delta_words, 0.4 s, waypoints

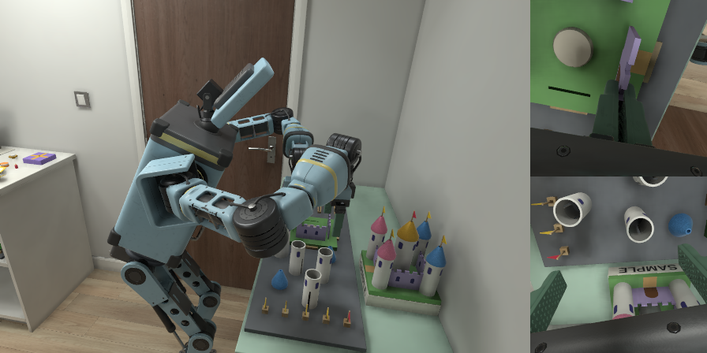R 208 459 776, -1 100 1, 0 -1 100, 110. L 153 600 1093, 0 100 0, -99 0 15, 3. Base. Camera 1570, 2 40 92, 100 -5 0

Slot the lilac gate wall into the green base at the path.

R right 0 L left 7 down 15 near 10 tipaway 0 close 3
